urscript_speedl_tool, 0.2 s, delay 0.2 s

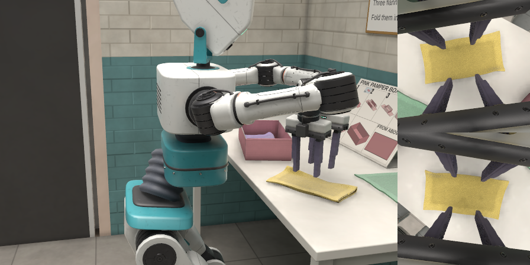R 340 464 1236, 6 100 6, 74 0 -68, 59. L 406 464 1309, -6 100 -6, -73 0 68, 59. Base. Camera 536, 0 27 96, 100 -1 0

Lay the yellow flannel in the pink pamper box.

speedl(in_tool([-0.005, -0.001, 0.083, 0.00, 0.00, 0.00]), a=5) # right
rq_move(137) # right
speedl(in_tool([0.002, 0.000, 0.081, 0.00, 0.00, 0.00]), a=5) # left
rq_move(137) # left
set_base([0.000, 0.000, 0.00])
